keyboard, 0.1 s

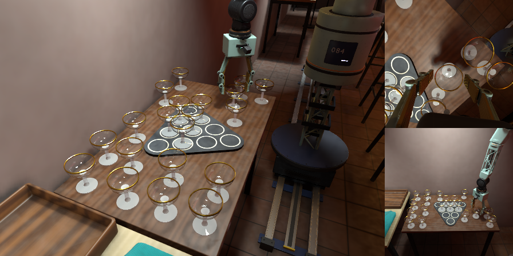R 195 544 1106, 0 100 0, 98 0 20, 106. Base. Camera 647, 0 57 82, 100 0 0

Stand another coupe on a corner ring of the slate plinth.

-
